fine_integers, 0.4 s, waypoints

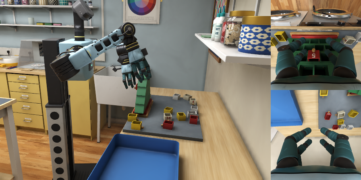R 424 -441 1180, 40 -12 -91, 30 95 0, 22, tips 18 -19 131, 19 20 131, -19 19 131, -19 -19 131. L 372 -93 1045, 23 -6 -97, 26 97 0, 50, tips 19 33 131, 19 -34 131, -19 -34 131, -19 34 131. Base. Camera 322 -1400 1417, 6 95 -30, 100 -5 2
42382,-44120,118013,4079,26826,-890,2245,1834,-1913,13133,1857,1952,13108,-1857,1911,13104,-1857,-1931,13116,37189,-9305,104490,3752,28808,-390,5047,1856,3305,13145,1857,-3362,13137,-1857,-3357,13127,-1857,3365,13148,0,0,0

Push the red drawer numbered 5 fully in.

42404,-44061,118032,4078,26825,-910,2250,1834,-1913,13135,1857,1949,13113,-1857,1910,13109,-1857,-1965,13101,38434,-6890,102891,3722,28676,-483,4990,1856,3283,13143,1857,-3358,13133,-1857,-3446,13099,-1857,3325,13144,-12,-1,-2
